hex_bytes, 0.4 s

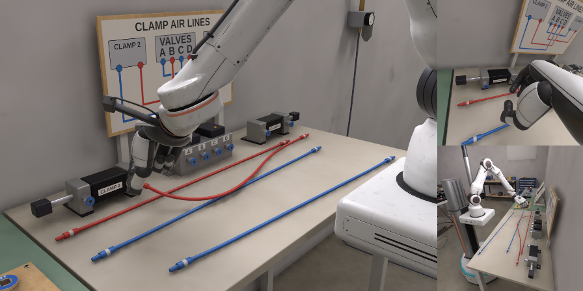R -179 366 781, -38 92 7, -13 -13 98, 11, tips 25 44 154, 25 89 157, 9 62 105, -14 57 94, -30 55 85. Base. Camera 473, 0 34 94, 100 1 0

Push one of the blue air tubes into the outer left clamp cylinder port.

83D6B08B18AD71D4CDEBD800800800800800800800800800800800800800800800800800800
